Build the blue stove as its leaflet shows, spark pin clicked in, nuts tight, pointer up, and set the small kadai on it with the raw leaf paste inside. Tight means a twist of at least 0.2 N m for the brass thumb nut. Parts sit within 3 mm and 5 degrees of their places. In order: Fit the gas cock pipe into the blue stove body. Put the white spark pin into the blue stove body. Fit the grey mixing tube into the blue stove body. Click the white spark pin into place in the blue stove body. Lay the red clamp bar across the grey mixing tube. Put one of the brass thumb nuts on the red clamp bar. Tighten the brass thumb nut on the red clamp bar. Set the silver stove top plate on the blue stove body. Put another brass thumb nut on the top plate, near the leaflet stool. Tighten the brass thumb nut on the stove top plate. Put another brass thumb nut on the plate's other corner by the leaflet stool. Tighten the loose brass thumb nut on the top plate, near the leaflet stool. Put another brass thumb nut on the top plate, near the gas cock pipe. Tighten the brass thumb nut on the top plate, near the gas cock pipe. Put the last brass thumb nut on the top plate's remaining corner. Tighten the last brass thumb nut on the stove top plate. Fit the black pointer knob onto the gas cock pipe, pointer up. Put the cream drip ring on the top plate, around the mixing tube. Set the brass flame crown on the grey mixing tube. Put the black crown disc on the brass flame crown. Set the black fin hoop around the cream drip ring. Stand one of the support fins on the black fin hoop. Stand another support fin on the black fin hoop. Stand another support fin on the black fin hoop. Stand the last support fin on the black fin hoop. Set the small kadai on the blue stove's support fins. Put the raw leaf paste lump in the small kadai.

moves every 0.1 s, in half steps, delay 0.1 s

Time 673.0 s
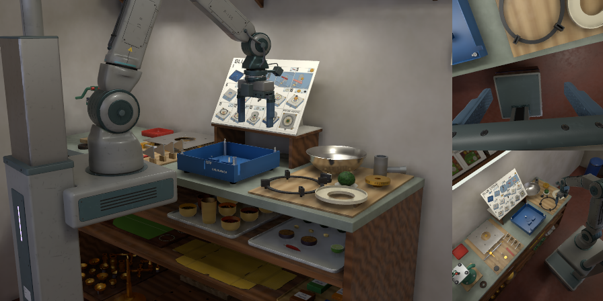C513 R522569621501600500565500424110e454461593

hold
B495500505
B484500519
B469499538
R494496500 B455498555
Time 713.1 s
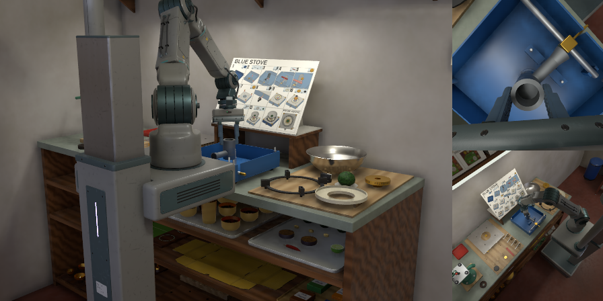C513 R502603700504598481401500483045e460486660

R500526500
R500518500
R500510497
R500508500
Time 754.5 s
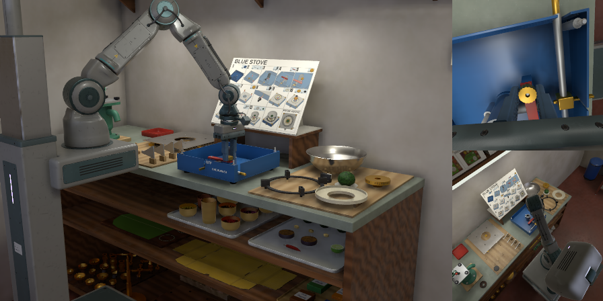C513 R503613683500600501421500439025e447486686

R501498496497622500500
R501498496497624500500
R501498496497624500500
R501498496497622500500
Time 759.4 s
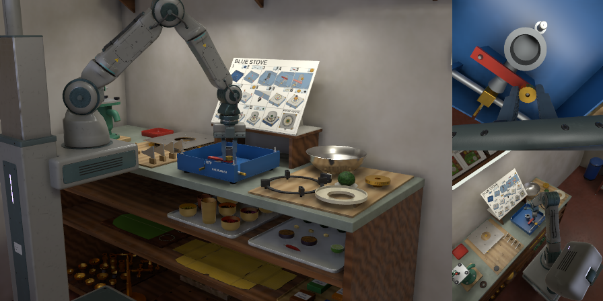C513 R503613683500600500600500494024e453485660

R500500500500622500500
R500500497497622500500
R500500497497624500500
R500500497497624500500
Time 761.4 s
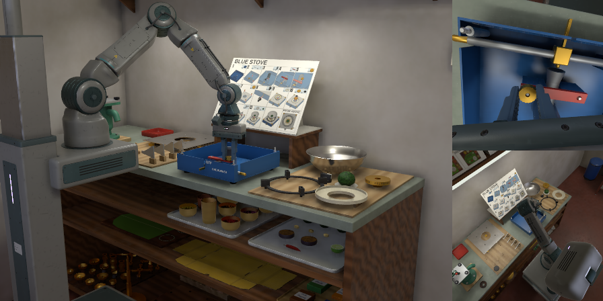C513 R502613683500600500411500546024e443491700

R501498496497572500512
R500500497499528501500
R500502500500504500500
R499502501500492500500
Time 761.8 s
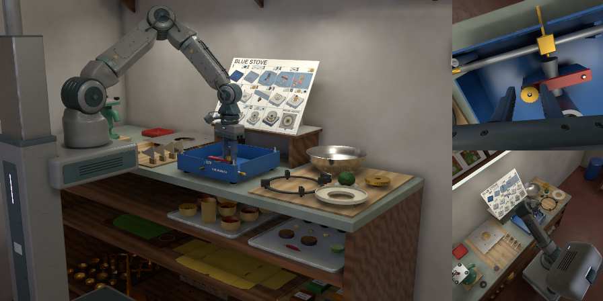C513 R503613683500600500437500578036e442494704

R499500501500450500500
R500500500500406500500
R501500499500382500500
R500500500501376501500
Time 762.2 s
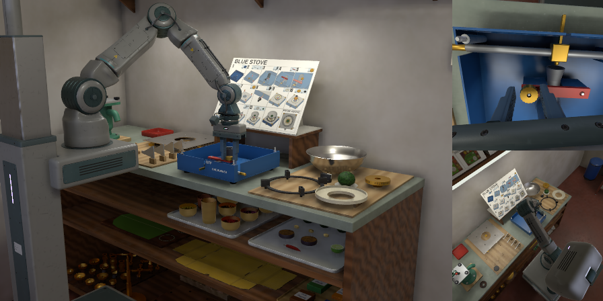C513 R503613683500600500410500543036e443492701

R499498501501376501500
R500498500501378501500
R499500501501378501500
R500500500501376501500
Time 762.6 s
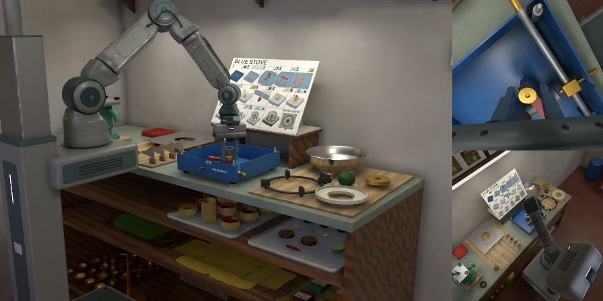C513 R503613683500600500409499458036e445488691

R500500500503376500500
R500500500503378500500
R499500501500378500500
R500498500500378500500
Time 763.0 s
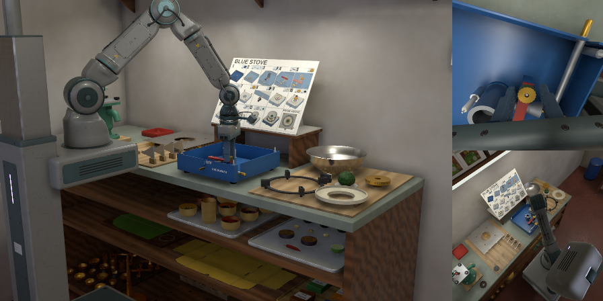C513 R503613683500600500475500403036e448485681

R500500500501378501500
R500500500501378501500
R499500501501378501500
R499500501501378499500
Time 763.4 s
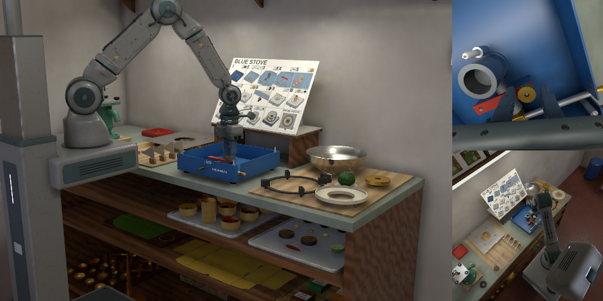C513 R503613683500600500559500419036e450484672

R500500500501378499500
R500500500501378501500
R500500500501378501500
R500500500501378501500
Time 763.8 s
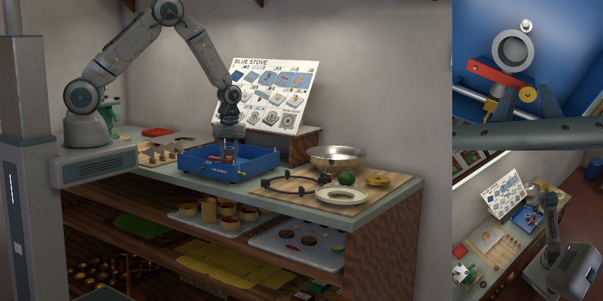C513 R503613683500600500600500494036e452484663

R500500500500378500500
R501500501501378499500
R499500501503376500500
R499500499501384501464
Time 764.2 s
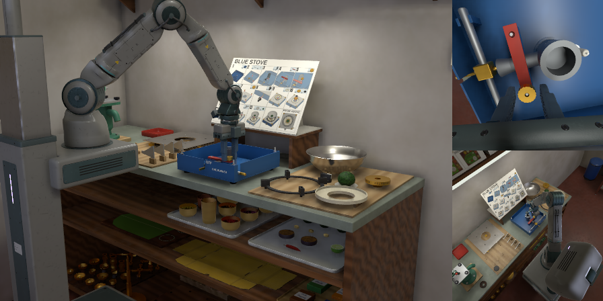C513 R503613683500600500568500573036e455486654

R500500500500426500500
hold
hold
R500500500500508500500
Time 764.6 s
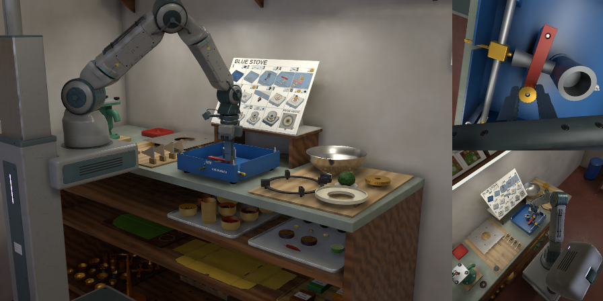C513 R503613683500600499530501595024e456488648

R500500500500546500500
R500500500500588500500
R500500500500610500500
R500500500499614499500
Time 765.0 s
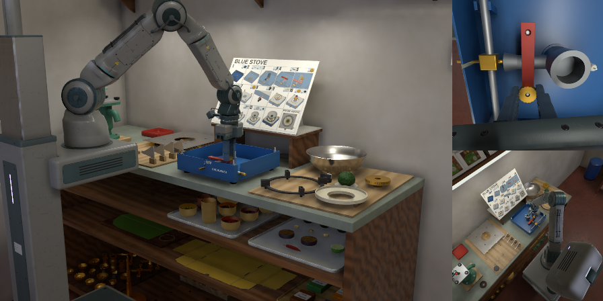C513 R503613683500600500566500575024e456487651

R500500500497614500500
R500500500497614500500
R500500500499614501500
R500500500500614500500
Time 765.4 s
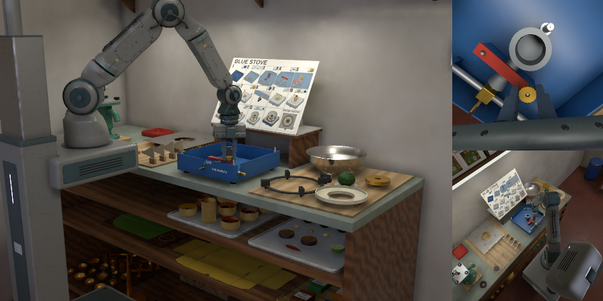C513 R503613683500600500600500503024e453485660

R500500500500614500500
R501500499497614500500
R500500500497614500500
R501500499499614499500
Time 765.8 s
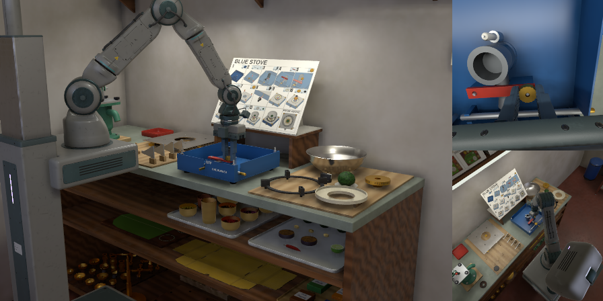C513 R503613683500600500570500429023e451484668

R501500499499612499500
R500500497499612499500
R500500497497614500500
R500500497497614500500
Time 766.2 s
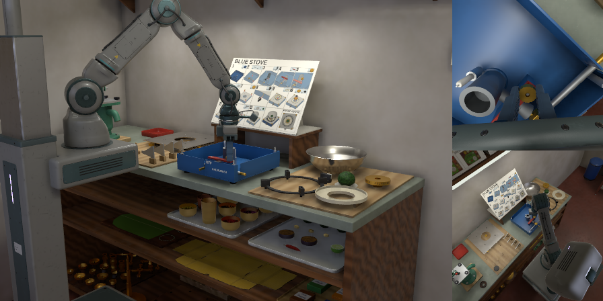C513 R503613683500600500497500400023e449485677

R500498497497614500500
R500498497497606500500
R501498499497568500500
R501498499497526500500
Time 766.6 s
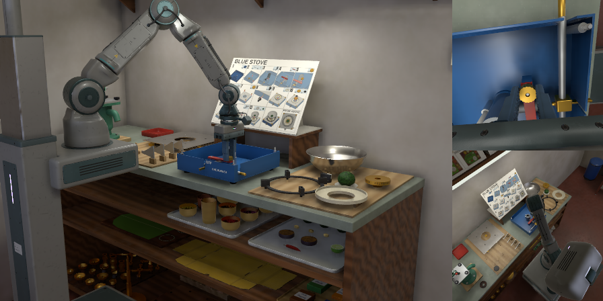C513 R503613683500600501428500431023e447486685

hold
hold
R500498497499520499500
R500498497499542499500
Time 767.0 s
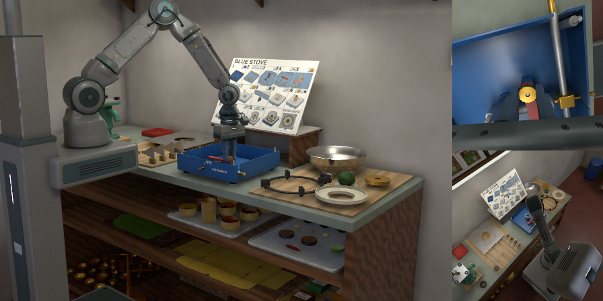C513 R503613683500600500424500435023e446486687

R500498497499552499500
R500498497499552501500
R500498497499552501500
R500498497497552500500
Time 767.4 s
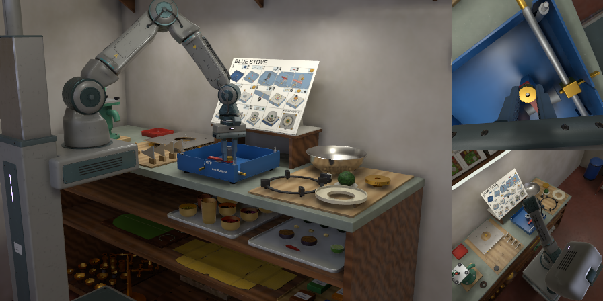C513 R503613683500600500406500467023e445487690

R500498497497552500500
R500498497499552499500
R500498497499552499500
R501498496499552499500
